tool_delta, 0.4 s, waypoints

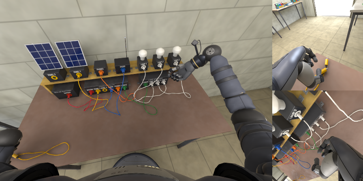R 181 425 440, -95 26 -17, 20 94 28, 7, tips 18 31 106, 18 63 108, 6 44 74, -10 41 66, -21 39 59. L -625 598 51, -38 90 20, 49 1 87, 11, tips 18 -29 106, 18 -66 108, 6 -44 74, -10 -40 66, -21 -39 60. Base. Head 0 53. Camera 656, 0 80 61, 100 0 0

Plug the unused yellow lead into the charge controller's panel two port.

R500500500500500500501t500500500i500500501m500500500r500500500l501500500 L487482520503500493499t500499500i500501500m500500500r500500500l500500500 B500500500
